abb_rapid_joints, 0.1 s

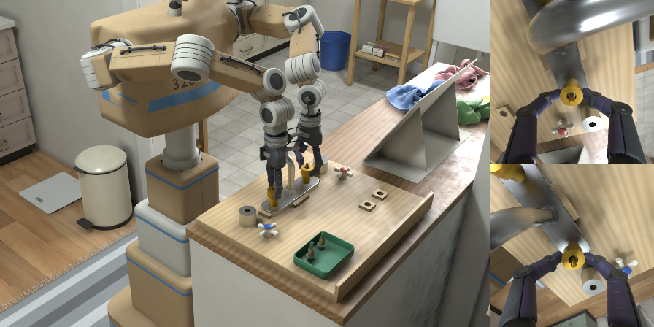R joints 111 -8 -130 71 -54 32 -150, 446 -77 85, 0 0 -100, 79 -62 0, 28, tips 0 -21 145, 0 23 146. L joints 104 -7 -117 63 -70 24 145, 449 72 85, 0 0 -100, -96 28 0, 28, tips 0 21 145, 0 -23 146. Torso joints 545. Base. Camera 1218 -1111 960, -55 65 -52, 76 65 0
T_ROB_R: MoveAbsJ [110.8,-7.8,-130.0,71.1,-54.4,31.9,-149.9], vmax, fine, tool0;
T_ROB_R: g_MoveTo 27.6;
T_ROB_R: Set_thumb [0.0,-21.0,145.1];
T_ROB_R: Set_index [0.0,23.2,146.3];
T_ROB_L: MoveAbsJ [103.7,-7.0,-116.6,62.6,-70.4,23.9,144.6], vmax, fine, tool0;
T_ROB_L: g_MoveTo 27.7;
T_ROB_L: Set_thumb [0.0,21.5,144.9];
T_ROB_L: Set_index [0.0,-22.8,146.0];
Set_torso [545.1];
Set_base [0.0,0.0,0.0];

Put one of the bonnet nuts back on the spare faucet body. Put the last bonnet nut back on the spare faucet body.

T_ROB_R: MoveAbsJ [109.9,-7.8,-130.4,70.8,-53.8,31.1,-149.9], vmax, fine, tool0;
T_ROB_R: g_MoveTo 12.9;
T_ROB_R: Set_thumb [0.0,8.8,130.1];
T_ROB_R: Set_index [0.0,-20.9,120.9];
T_ROB_L: MoveAbsJ [102.7,-6.9,-116.8,62.5,-69.8,22.9,144.7], vmax, fine, tool0;
T_ROB_L: g_MoveTo 12.9;
T_ROB_L: Set_thumb [0.0,-8.4,130.2];
T_ROB_L: Set_index [0.0,20.3,121.0];
